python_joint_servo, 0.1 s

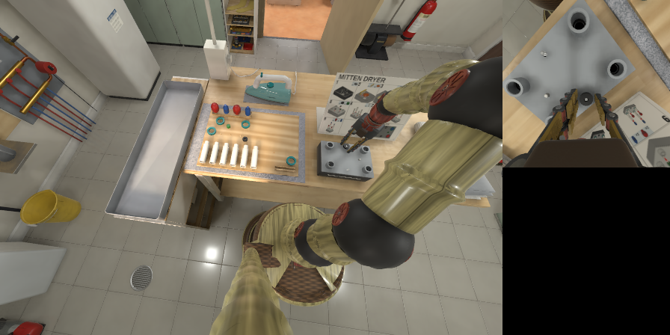R joints 30 6 31 99 1 43 -166, 477 -252 83, 0 0 -100, 69 72 1, 36. Torso joints 214. Base. Camera 34 192 795, 38 2 -92, 6 -100 0
arm.servo_j([0.519, 0.111, 0.540, 1.730, 0.010, 0.755, -2.904])
arm.gripper.move(0.036)
torso.move(0.214)
base.move(0.000, 0.000, 0.000)

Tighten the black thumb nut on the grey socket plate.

arm.servo_j([0.519, 0.112, 0.540, 1.730, 0.007, 0.756, -2.926])
arm.gripper.move(0.000)
